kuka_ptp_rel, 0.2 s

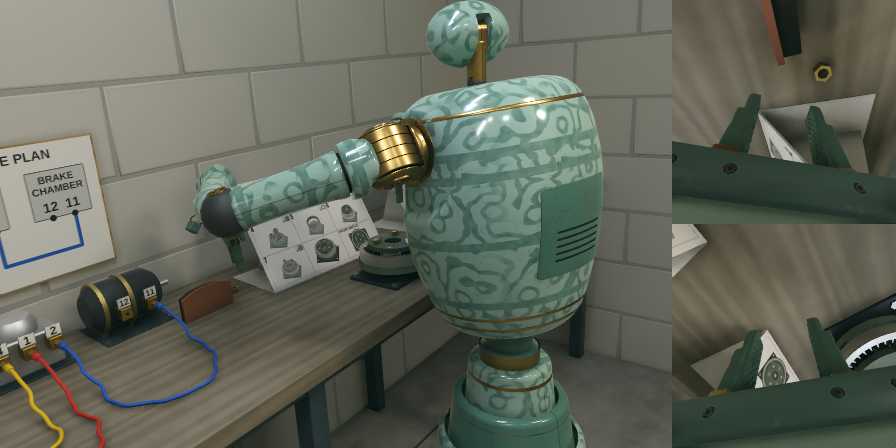R joints 87 35 -79 95 -138 117 114, 513 -164 146, 0 -1 -100, -100 7 0, 46. L joints 69 60 -62 89 113 -101 -46, 523 374 99, 7 -15 -99, 98 -19 10, 46. Torso joints 303. Base. Camera -717 870 557, 81 -52 -28, -56 -83 -9

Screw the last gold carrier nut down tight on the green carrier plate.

L: PTP_REL {A1 1.99, A2 -3.61, A3 -0.48, A4 -6.87, A5 0.01, A6 -0.49, A7 5.21}
